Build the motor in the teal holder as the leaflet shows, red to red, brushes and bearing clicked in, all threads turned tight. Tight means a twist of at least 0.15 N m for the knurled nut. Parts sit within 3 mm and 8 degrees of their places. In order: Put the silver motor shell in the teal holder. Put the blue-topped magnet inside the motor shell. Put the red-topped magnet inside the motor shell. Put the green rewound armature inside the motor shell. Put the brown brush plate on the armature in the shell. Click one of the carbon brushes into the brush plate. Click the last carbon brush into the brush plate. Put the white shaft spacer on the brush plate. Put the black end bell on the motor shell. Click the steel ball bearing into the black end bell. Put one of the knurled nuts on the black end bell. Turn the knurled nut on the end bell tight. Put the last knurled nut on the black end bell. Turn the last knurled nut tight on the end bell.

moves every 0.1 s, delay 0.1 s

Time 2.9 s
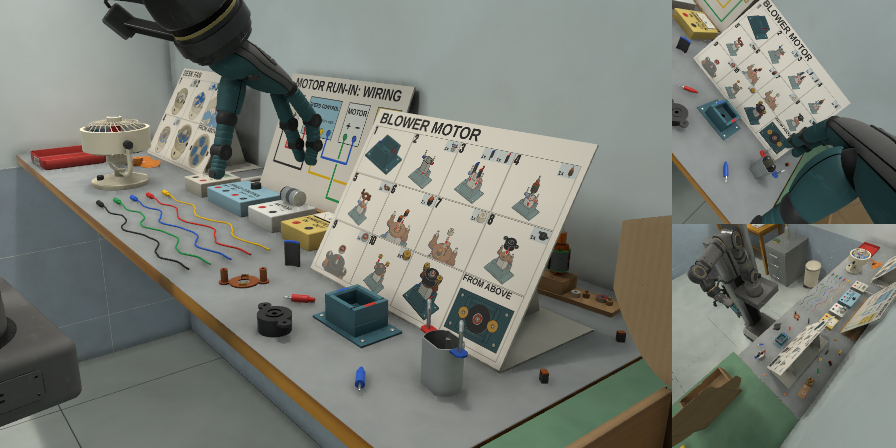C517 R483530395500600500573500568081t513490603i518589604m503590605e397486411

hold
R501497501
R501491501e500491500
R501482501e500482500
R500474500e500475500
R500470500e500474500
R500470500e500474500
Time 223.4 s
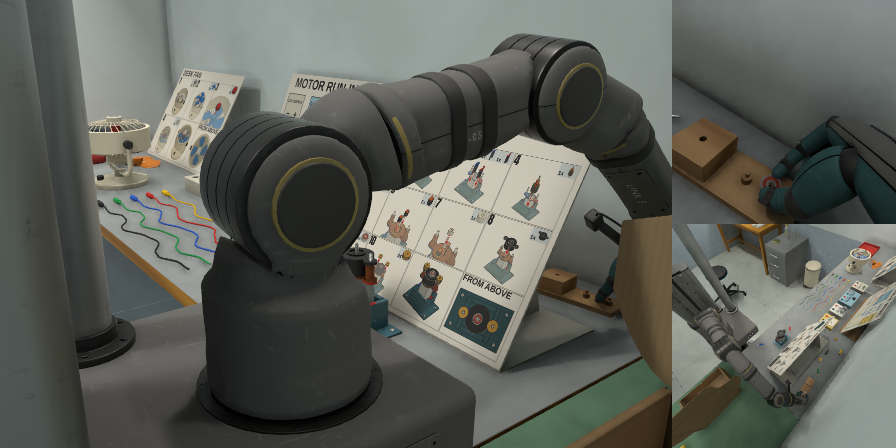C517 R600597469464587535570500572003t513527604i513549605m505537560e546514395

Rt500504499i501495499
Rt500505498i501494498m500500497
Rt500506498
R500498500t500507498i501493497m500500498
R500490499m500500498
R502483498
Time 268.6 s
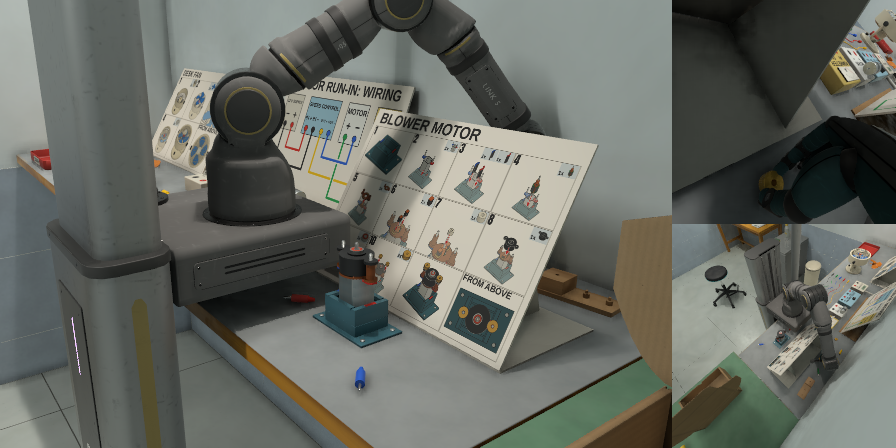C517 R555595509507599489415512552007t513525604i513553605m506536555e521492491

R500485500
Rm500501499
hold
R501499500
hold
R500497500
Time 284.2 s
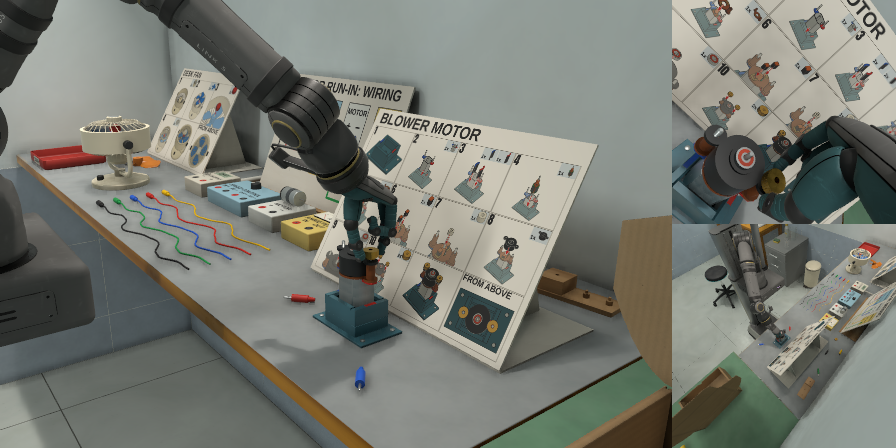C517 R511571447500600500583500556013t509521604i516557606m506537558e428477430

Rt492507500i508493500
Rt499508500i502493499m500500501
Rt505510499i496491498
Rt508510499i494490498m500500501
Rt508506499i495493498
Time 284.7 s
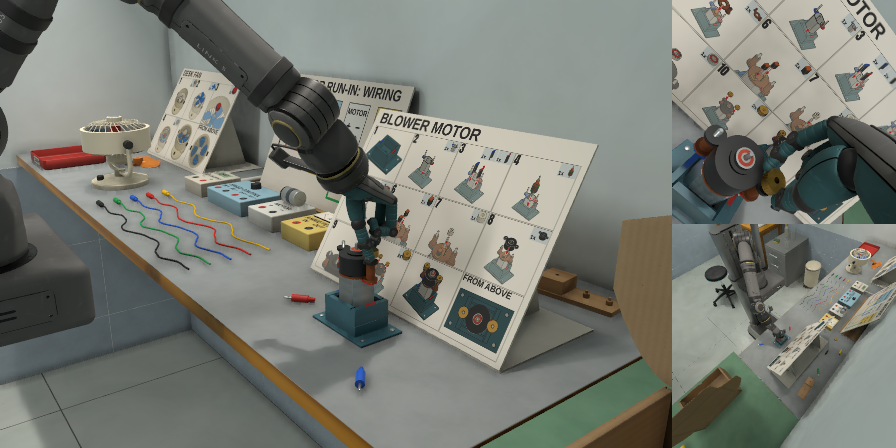C517 R511571447500600500583500556000t502530604i524549605m506537559e429477430

hold
Rt509505499i496493497
Rt509505499i496493497
Rt510506498i495493497
Rt510507498i495493497m500500501
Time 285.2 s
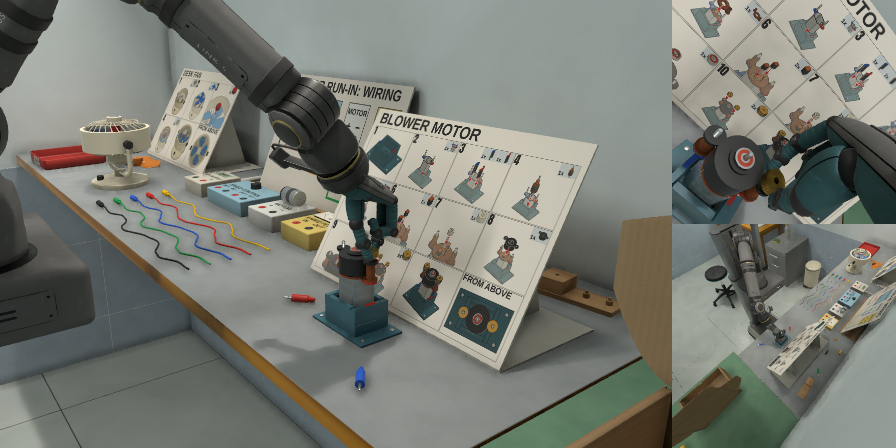C517 R511571447500600500583500556003t504528605i520551606m506537560e429477430

Rt510508498i495492497
hold
Rt508509497
Rt503499499i499501500
Rt502496499i499504500
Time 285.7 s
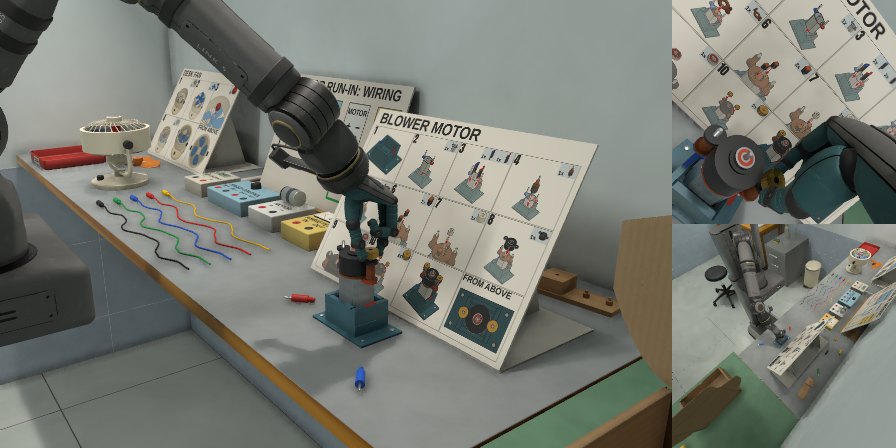C517 R511571446500600500583500556007t513526605i513553606m506537561e429477430

Rt501495500i499504500
Rt497497500i503503500
Rt490500500i508500500
Rt487504500i512496500
Rt488506500i511494500
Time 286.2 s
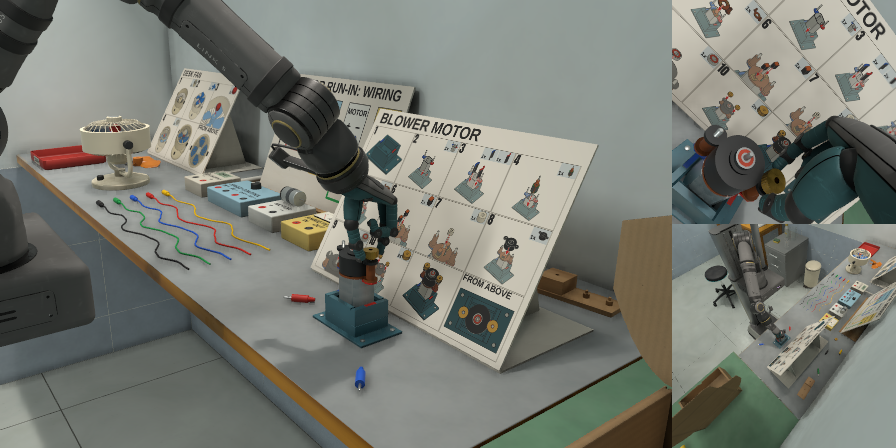C517 R511571447500600500583500556013t507522605i518557606m506537561e429477430

Rt495507500i505493499
Rt503509499i498491498
Rt508511499i494490498
Rt509507500
Rt508505500
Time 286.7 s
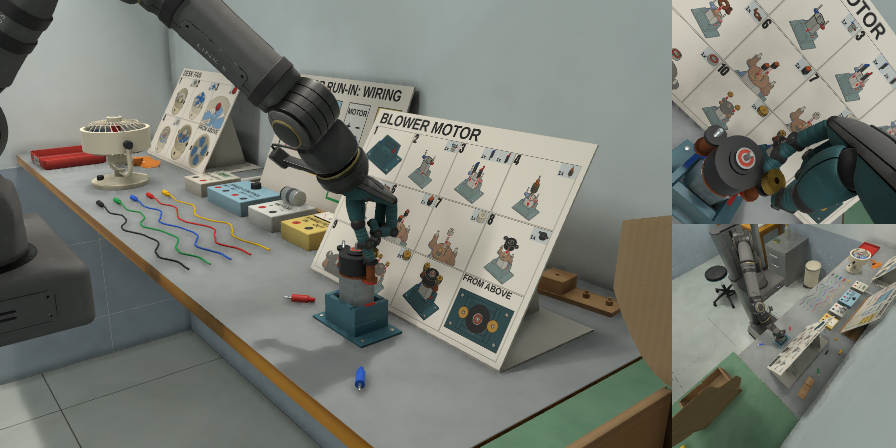C517 R511571447500600500583500556000t502530604i523549606m506537561e429477430

Rt508505499i496494497
Rt508506498i495493497
Rt509506498i495493497
R500500500t509507498i495493497
Rt509508497i495492497
Rt509509497
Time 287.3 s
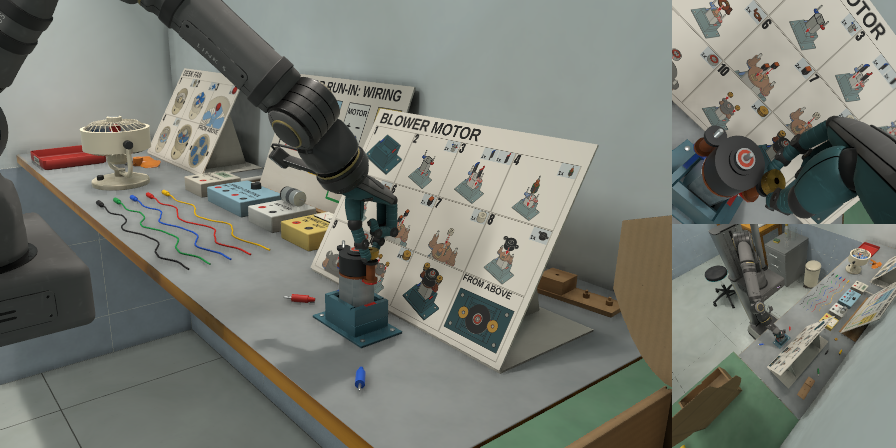C517 R511571447500600500583500557005t506527605i518552606m506537561e429477430

Ri498491497
Rt504500500i498500500
Rt503497500i498503500
Rt503495500i499504500
Rt500496500i501503500
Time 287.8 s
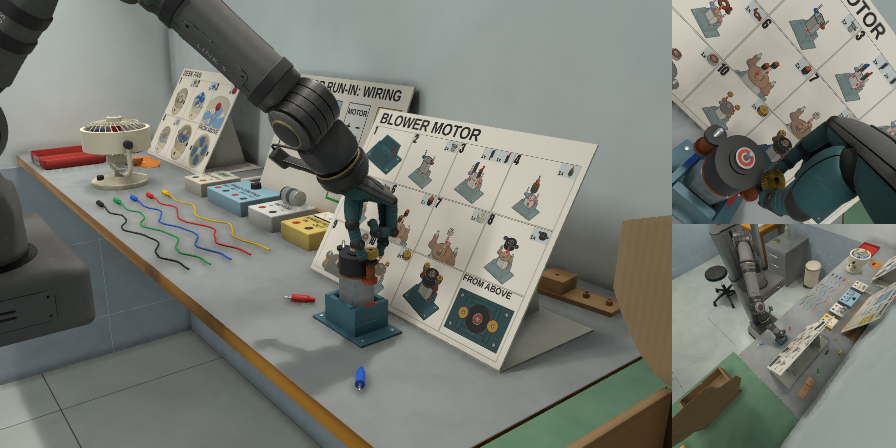C517 R511571447500600500583500556009t512524605i513555606m506537561e429477430

Rt493499500i506501500
Rt488503500i511498500
Rt487506500i512495500
Rt492507499i507493499
Rt500508500i501492499
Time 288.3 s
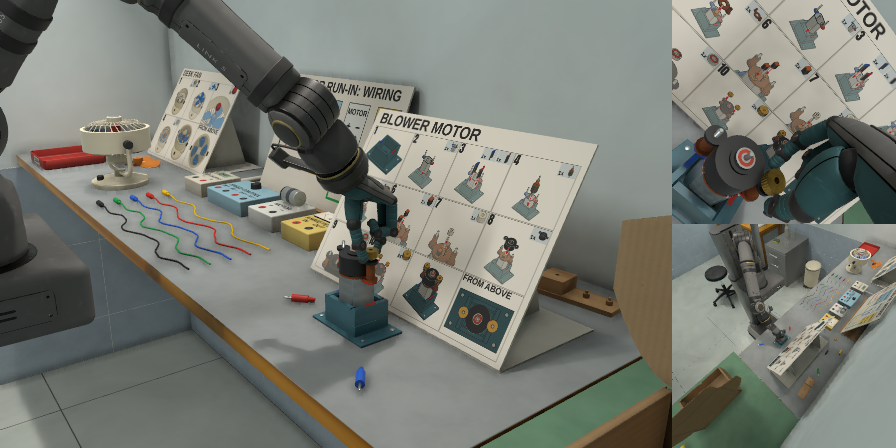C517 R511571447500600500583500556010t503523605i523555606m506537561e428477430

Rt506510499i496490498
Rt508510499i495490498
Rt508506499i495493498
Rt508505499
Rt508505499i495494497
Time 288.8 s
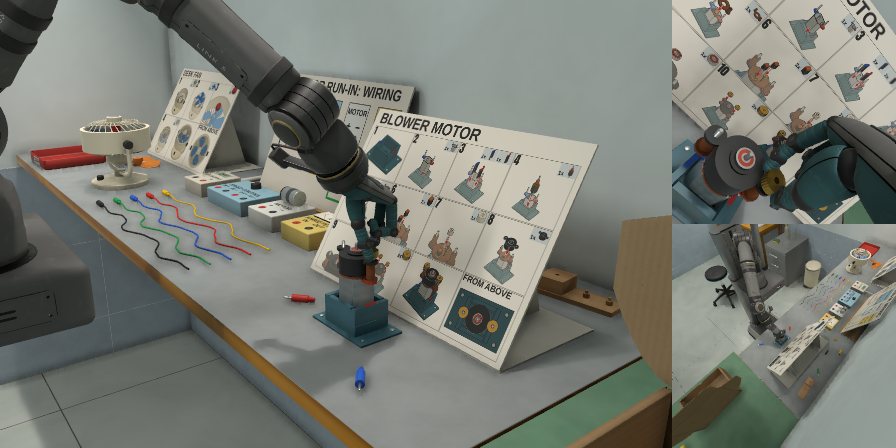C517 R511571447500600500583500556000t503530605i523549606m506537561e428477430

Rt509506498i495494497
Rt509506498i495494497
Rt509507497i495493497
Rt509508497i496492497
Rt508509497i497491497
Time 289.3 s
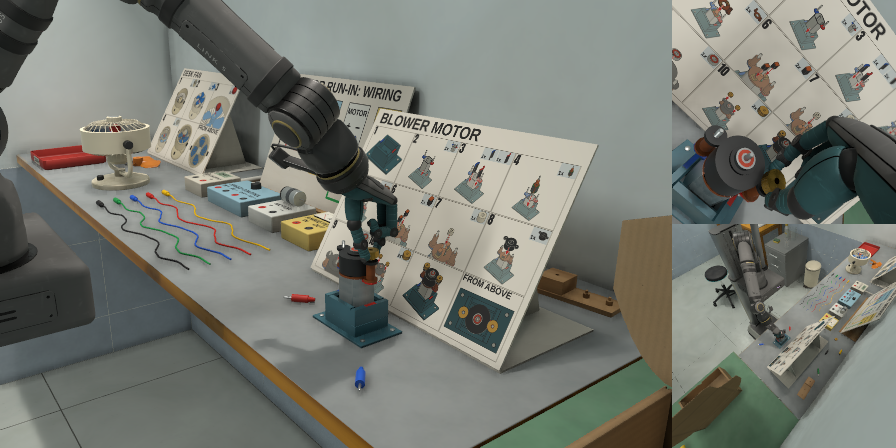C517 R511571447500600500583500557006t508526605i517552606m506537561e429477430

hold
Rt503499500i498502500
Rt502496500i499505500
Rt501496500
Rt496497500i504502500
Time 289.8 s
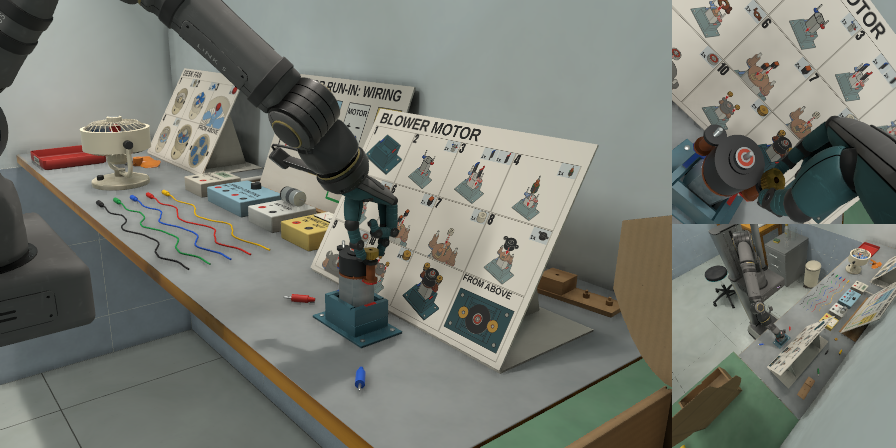C517 R511571447500600500583500556010t513524605i512556606m506537561e429477430

Rt490501500i510499500
Rt487505500i513495500
Rt490507500i510494500
Rt497507500i503493499
Rt504509499i497491498
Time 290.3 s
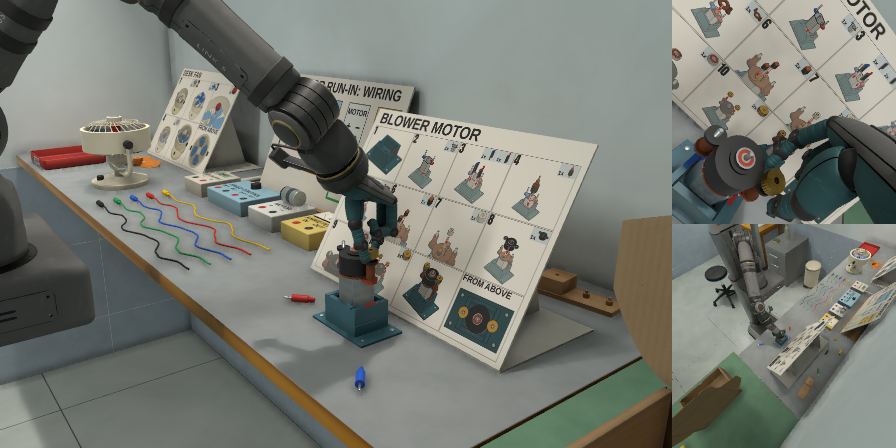C517 R511571447500600500583500556008t501525605i525554606m506537561e428477430

Rt507510499i494490498
Rt508506499
Ri496494498
Rt508505499i496494497
Rt508506499i495494497
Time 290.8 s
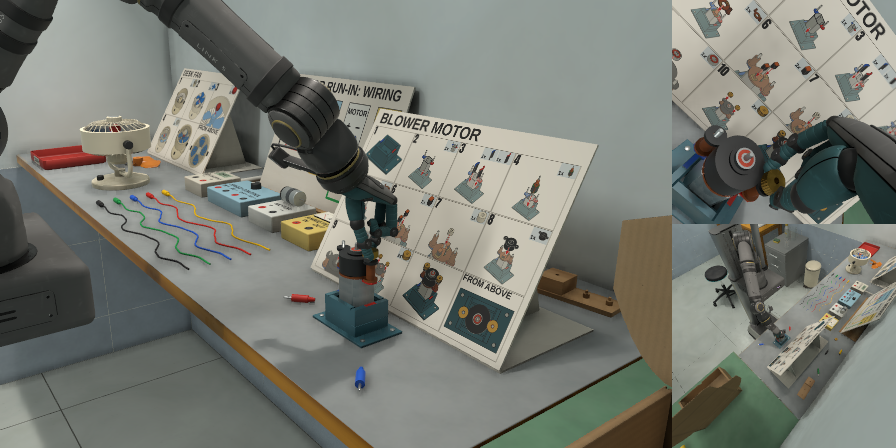C517 R511571447500600500583500556001t503530605i523549606m506537561e428477430

Rt509506498i495494497
Rt509507497i495493497
Rt509508497i495492497
Rt508509497
Rt507510498
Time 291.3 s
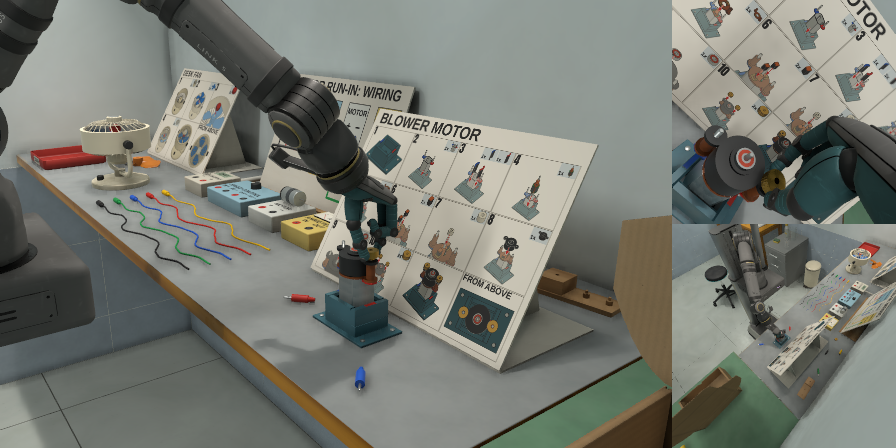C517 R511571447500600500582500557006t509526605i516553606m506537561e429477430

Rt504500500i499501500
Rt503497500i499504500
Rt502496500i499504500
Rt498497500i502503500
Rt492499500i507500500
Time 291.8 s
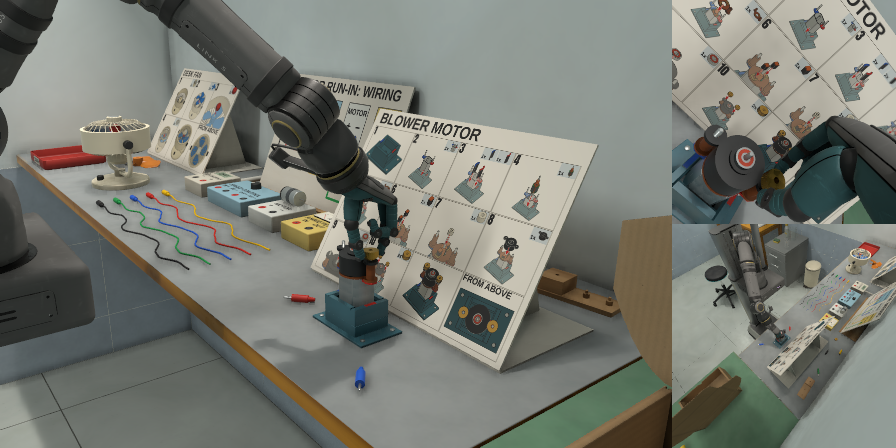C517 R511571447500600500583500556011t514523605i513556606m506537561e428477430

Rt487503500i511497500
Rt487506500i511494500
Rt493507499i506494499
Rt501509499i499492499
Rt507510499i495490498
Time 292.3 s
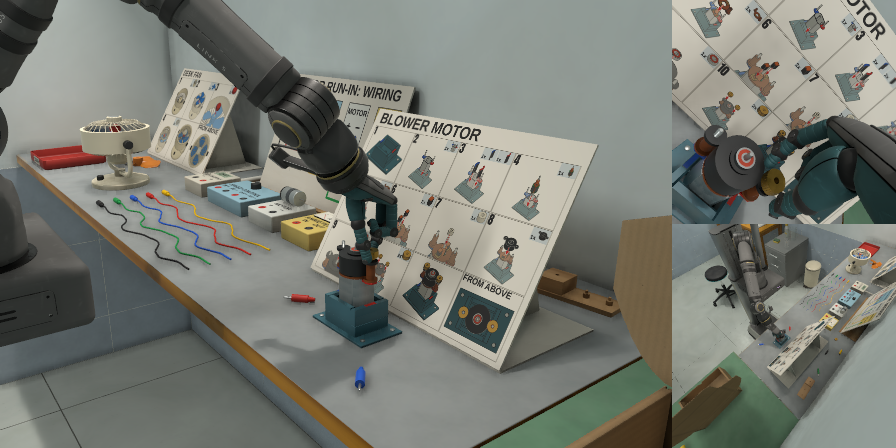C517 R511571447500600500583500556006t499526605i526552606m506537561e428477430

Rt508509499i495490498
Rt508505500i496494498
Rt508505499
Rt509505499i496494497
Rt509505498i495494497
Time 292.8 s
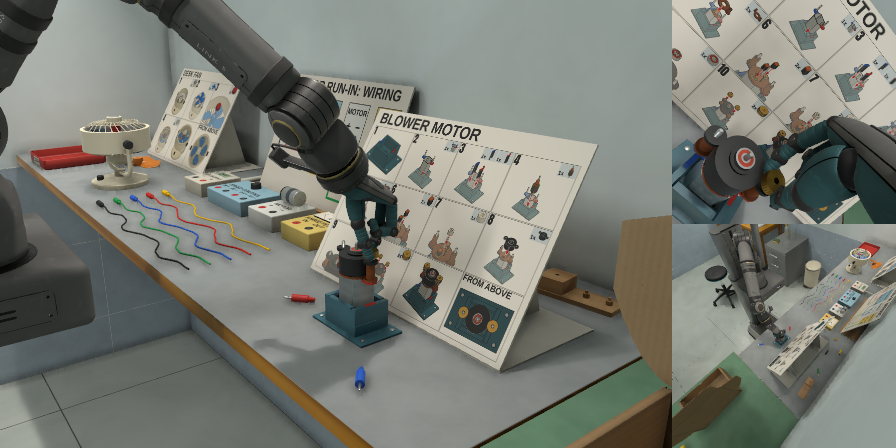C517 R511571447500600500583500556001t503530605i522549606m506537561e428477430

Rt509506498i494493497
Rt510507497
Ri496492497
Rt508509497
hold
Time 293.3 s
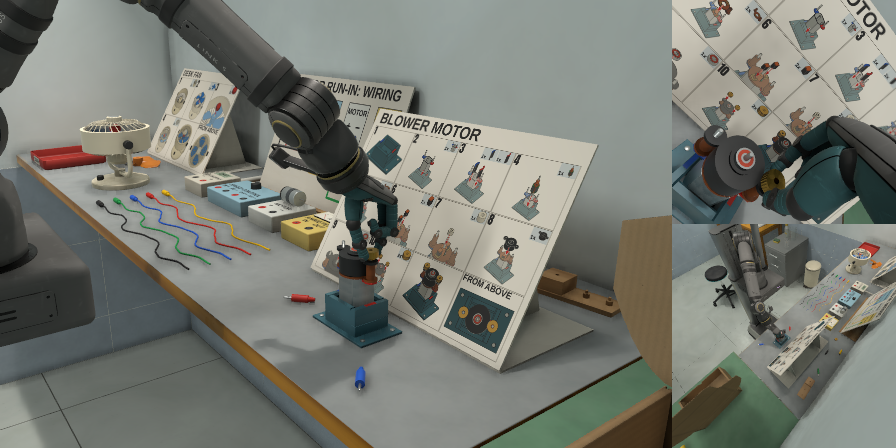C517 R511571447500600500583500556006t510526605i515553606m506537561e429477430

Rt503498500i499502500
Rt502495500i499505500
Rt500496500
Rt494498500i504502500
Rt489502500i510498500
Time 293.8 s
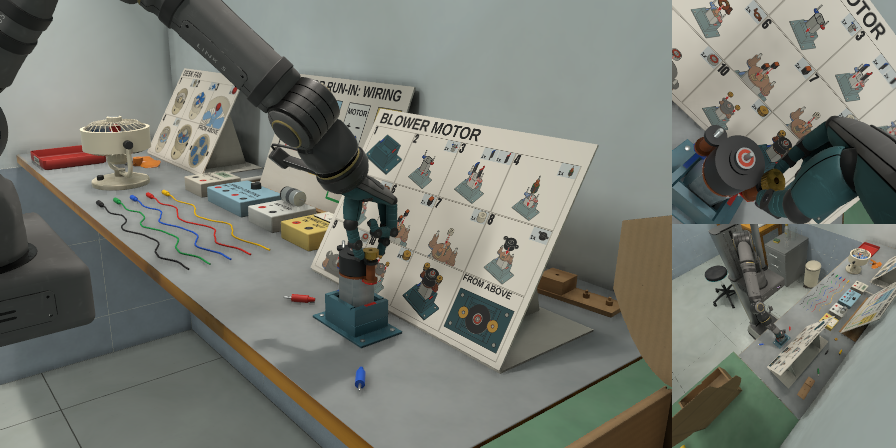C517 R511571447500600500583500556012t514522605i513557606m506537561e428477430

Rt486505500i512495500
Rt491507500i509494500
Rt498508499i502493499
Rt505510499i496490498
Rt508510499i494489498
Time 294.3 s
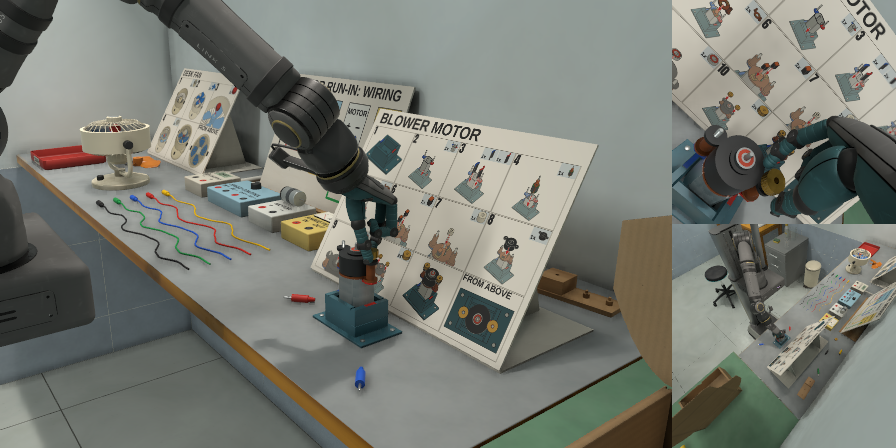C517 R511571447500600500583500556004t500528605i526551606m506537561e428477430

Rt508505500i495493498
Rt508505500i496494498
Rt509505499i496494497
Rt509506498i496494497
Rt509506498i495493497
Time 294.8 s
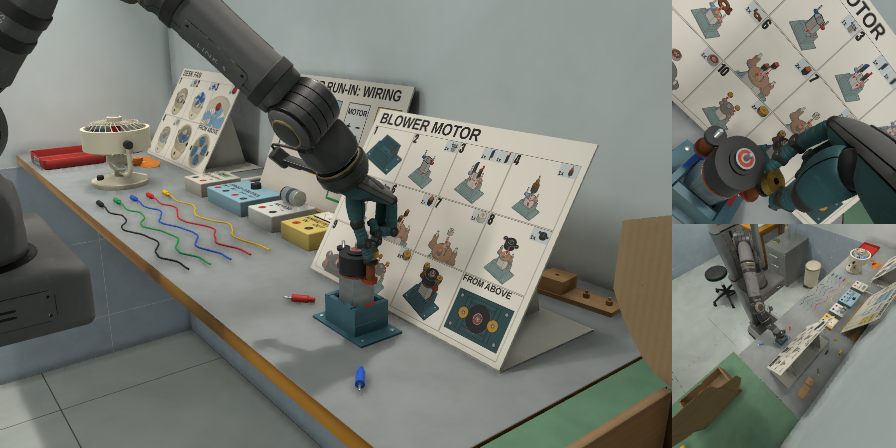C517 R511571447500600500583500556002t504529605i521550606m506537561e428477430

Rt509507497i495493497
Rt509508497i496492497
Rt508509497i497491497
R500500500
Rt503499500i498501500
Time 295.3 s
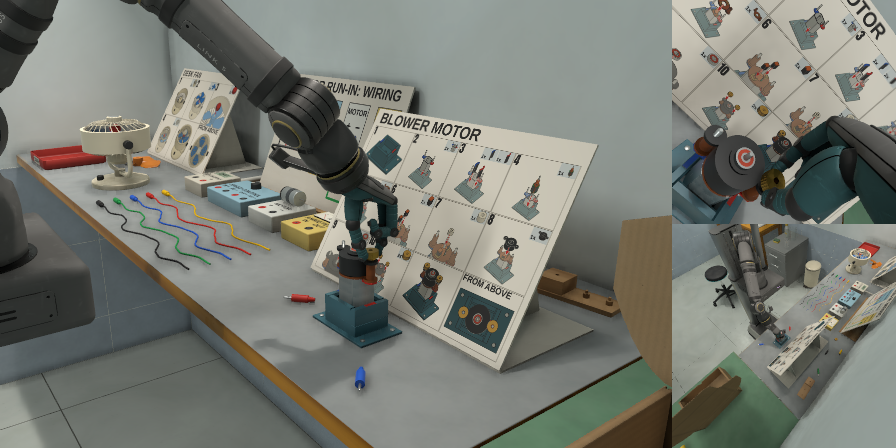C517 R511571447500600500583500556006t511526605i514553606m506537561e429477430

Rt502496500i499504500
Rt501495500i499504500
Rt497497500i503503500
Rt490500500i508500500
Rt487504500i512496500
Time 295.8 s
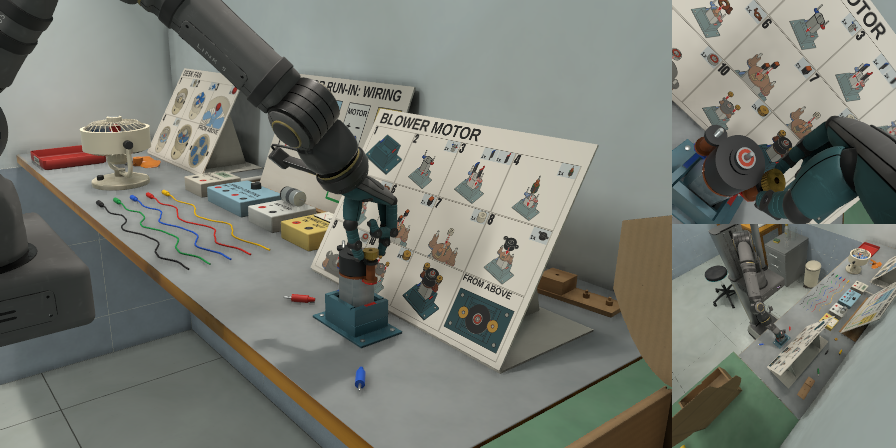C517 R511571447500600500583500556013t513521605i513557606m506537561e429477430

Rt488506500i511494500
Rt495508499i505493499
Rt503509499i498492498
Rt508511499i495490498
Rt509506500i495493499
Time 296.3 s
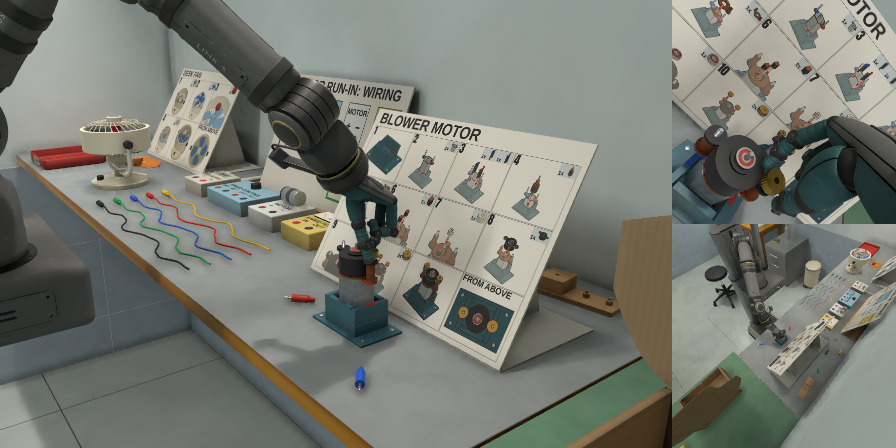C517 R511571447500600500583500556001t500529604i525549605m506537561e429477430

hold
Rt508505499i495494497
Rt508506499
Rt509506498i495493497
Rt509507497i495493497
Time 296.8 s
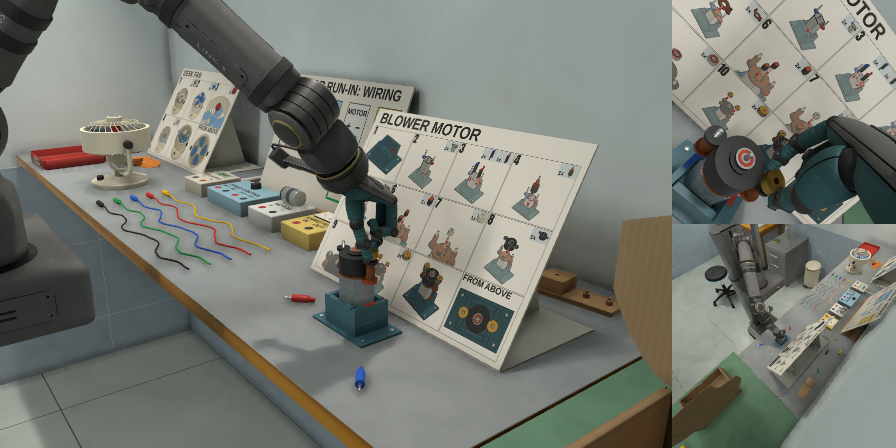C517 R511571447500600500583500557003t504528605i521550606m506537561e429477430

Rt509508497i495492497
Rt508509497
Rt507509497i498491497
Rt503500500i498500500
Rt503497500i499503500
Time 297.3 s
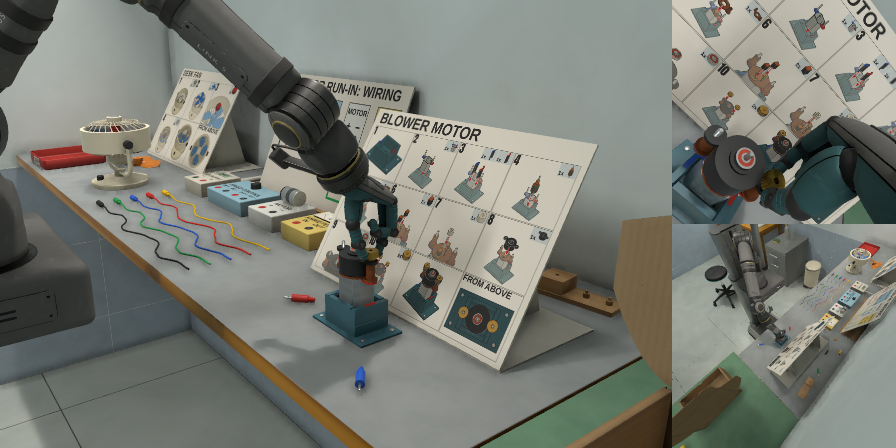C517 R511571447500600500583500556007t512526605i514553606m506537561e429477430

Rt502495500i499505500
Rt499496500i501503500
Rt493499500i506501500
Rt488503500i511497500
Rt487506500i512495500
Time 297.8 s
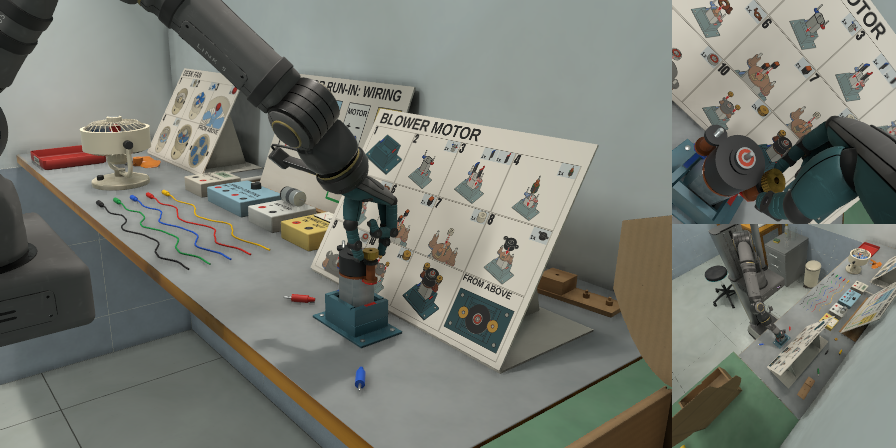C517 R511571447500600500583500556014t511521605i514557606m506537561e429477430

Rt492507500i507494500
Rt500508499i501492499
Rt506510499i495490498
Rt508510498i494490497
Rt508505500i496493498
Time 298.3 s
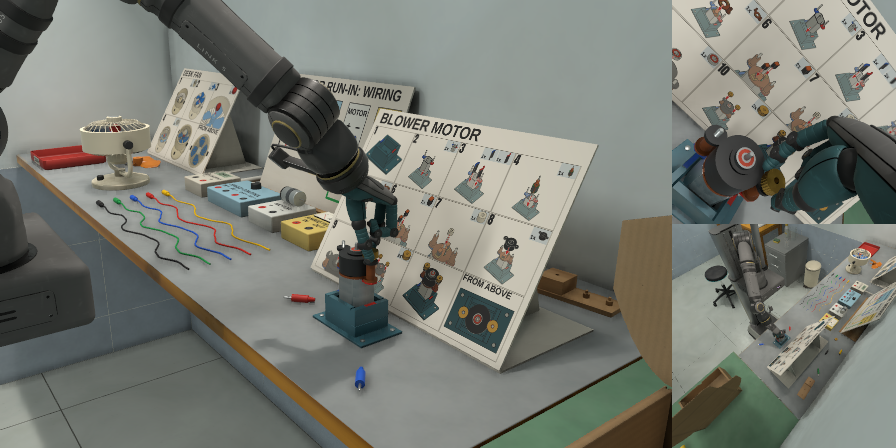C517 R511571447500600500583500556000t502530605i524549606m506537561e429477430

Ri496494498
Rt509505499
Rt509506498i495494497
Rt509507498i495493497
Rt509507498i495493497
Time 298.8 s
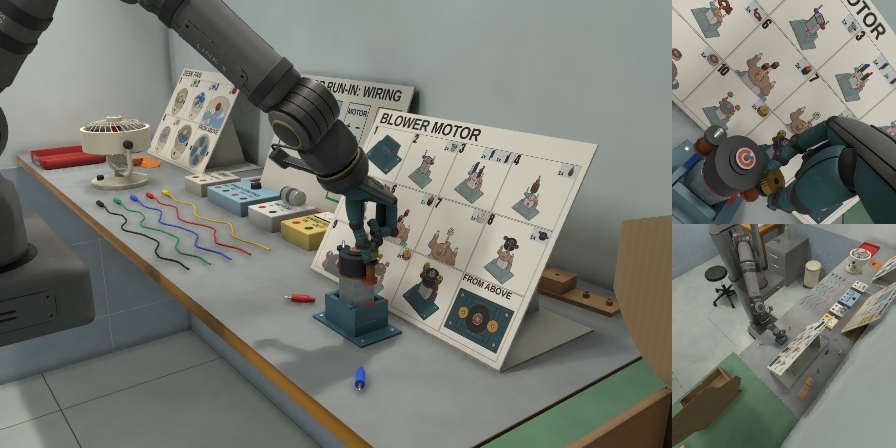C517 R511571447500600500583500556003t505528605i521551606m506537561e429477430

Rt509508497i496492497
Rt508509497i497491497
hold
Rt502498500i498501500
Rt501495500i499505500
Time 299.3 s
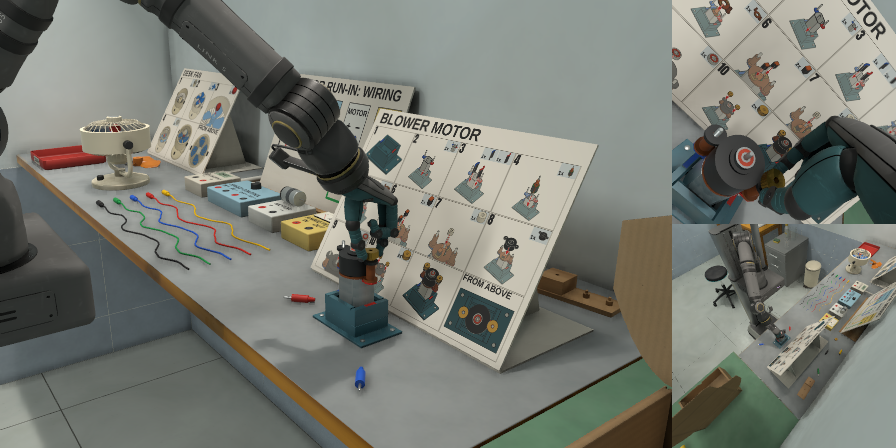C517 R511571447500600500583500556007t513526605i513553606m506537561e429477430

hold
Rt496497500i504503500
Rt490501500i510499500
Rt486505500i512495500
Rt489507499i509493499
